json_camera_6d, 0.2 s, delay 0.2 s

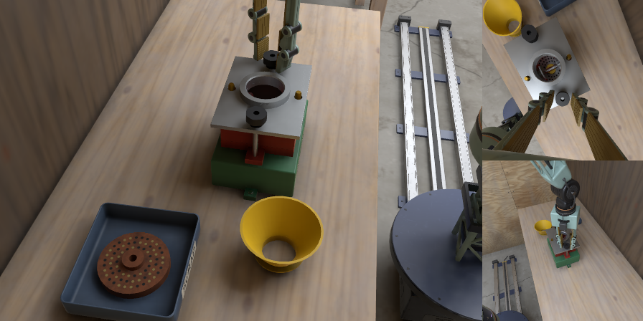R 61 -209 967, 0 70 72, -70 -51 49, 47. Camera 1555, 1 -70 -72
{"arm": {"position": [0.061, -0.209, 0.967], "rotation": [-0.713, 0.501, -0.491, -0.702, -0.514, 0.494], "gripper": 0.047}}

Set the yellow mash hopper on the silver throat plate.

{"arm": {"position": [0.061, -0.215, 0.961], "rotation": [-0.716, 0.499, -0.488, -0.698, -0.516, 0.497], "gripper": 0.047}}
